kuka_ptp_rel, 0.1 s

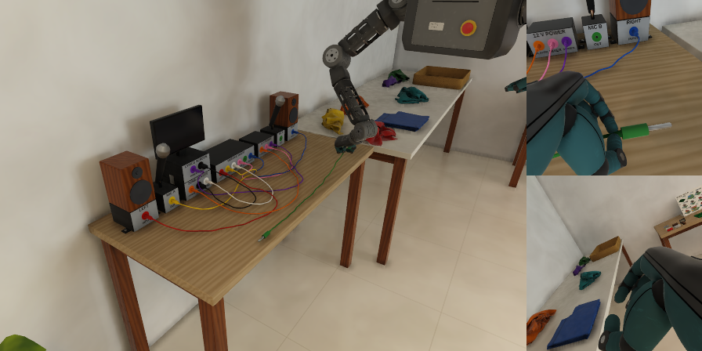R joints -33 46 -12 134 67 -15 26, 345 -98 369, 8 89 -44, 99 -2 15, 9, tips 18 30 106, 18 64 108, 7 43 75, -10 40 66. L joints -32 45 -79 94 -32 -96 -138, -99 349 57, 45 16 -88, 32 -95 -1, 0, tips 18 -36 106, 20 -53 108, 6 -44 68, -10 -41 60. Torso joints 611. Base. Camera -1373 -566 726, 57 68 -46, 76 -65 -1

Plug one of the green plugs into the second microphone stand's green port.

R: PTP_REL {A1 -0.01, A2 0.12, A3 0.06, A4 0.00, A5 0.11, A6 0.04, A7 -0.02}
R: GRIP(9.0)
L: PTP_REL {A1 -0.77, A2 1.39, A3 2.58, A4 0.96, A5 3.93, A6 1.28, A7 3.01}
L: SET_middle({middle_x 0.0, middle_y 0.0, middle_z -1.2})
